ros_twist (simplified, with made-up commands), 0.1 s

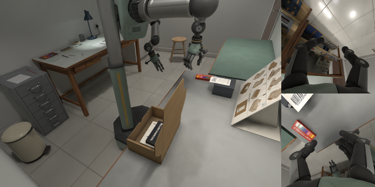R 376 -301 936, 0 1 -100, -98 -21 -1, 61, tips 0 -41 145, 23 38 147, 0 38 147, -23 39 147. L 282 138 735, 41 0 -91, 0 100 0, 99, tips 0 49 145, 23 -19 146, 0 -69 146, -23 -47 147. Base. Camera -131 -1132 1388, 13 81 -58, 97 -22 -9

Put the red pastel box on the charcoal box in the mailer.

right_twist: {linear: {x: 0.103, y: 0.070, z: -0.057}, angular: {x: 0.01, y: 0.00, z: 0.59}}
right_gripper: {position: 0.069}
right_thumb: {thumb_x: 0.000, thumb_y: -0.037, thumb_z: 0.000}
right_index: {index_x: 0.000, index_y: 0.036, index_z: 0.000}
right_middle: {middle_x: 0.000, middle_y: 0.038, middle_z: 0.000}
right_ring: {ring_x: 0.000, ring_y: 0.033, ring_z: 0.000}
left_twist: {linear: {x: 0.000, y: -0.004, z: 0.003}, angular: {x: 0.00, y: 0.00, z: 0.00}}
left_gripper: {position: 0.099}
left_thumb: {thumb_x: 0.000, thumb_y: 0.000, thumb_z: 0.000}
left_index: {index_x: 0.000, index_y: 0.000, index_z: 0.000}
left_middle: {middle_x: 0.000, middle_y: 0.000, middle_z: 0.000}
left_ring: {ring_x: 0.000, ring_y: 0.000, ring_z: 0.000}
cmd_vel: {linear: {x: 0.000, y: 0.000}, angular: {z: 0.00}}
